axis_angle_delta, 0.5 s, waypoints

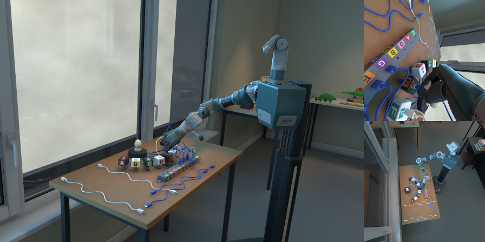R 564 -175 97, 27 -54 -80, 81 58 -11, 0, tips 19 36 125, 17 57 126, 6 45 63, -10 43 56, -22 42 51. Base. Camera 959 1428 714, -27 -93 -26, -96 26 7

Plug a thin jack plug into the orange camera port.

position: -0.4 -0.5 -1.4; rotation: -0.31 0.94 -0.15 0.6; thumb: 0.3 3.2 -1.5; index: 0.6 -3.3 -1.7; middle: 0.0 0.0 0.0; ring: 0.0 0.0 0.0; little: 0.0 0.0 0.0
base: 0.0 0.0 0.0
